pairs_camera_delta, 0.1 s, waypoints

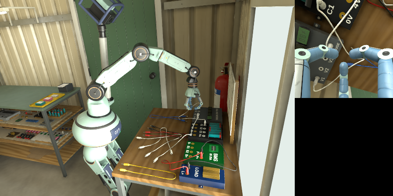R 300 73 1305, 6 96 27, -91 -6 40, 24, tips 0 -20 133, 17 10 133, -17 10 133. Base. Camera 711, -9 -92 -39

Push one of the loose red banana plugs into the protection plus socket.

position x=-10 y=-5 z=-10 rotation rx=+0.9 ry=+8.6 rz=+2.7 grip=+1 thumb thumb_x=+0 thumb_y=-1 thumb_z=+0 index index_x=+0 index_y=+0 index_z=+0 middle middle_x=+0 middle_y=+1 middle_z=+0 | base forward=+0 left=+1 turn_left=+0.0
